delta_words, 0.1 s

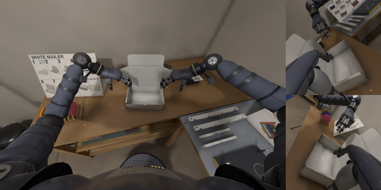R 167 414 377, -20 98 2, -97 -20 11, 96, tips 15 -12 123, 24 105 124, 6 106 125, -11 41 69, -21 39 63. L -131 413 382, 20 98 1, -98 20 -6, 96, tips 15 13 123, 24 -106 124, 6 -106 125, -10 -40 66, -22 -39 60. Base. Head 1 52. Camera 586, 0 79 62, 100 0 0

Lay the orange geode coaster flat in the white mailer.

R right 10 down 3 near 2 cw 2t500500500i500500500m500500500r501500499l500500498 L left 15 near 4 tipaway 0 close 5t500492501i500511501m500508500r500500500l500500500 B500500500
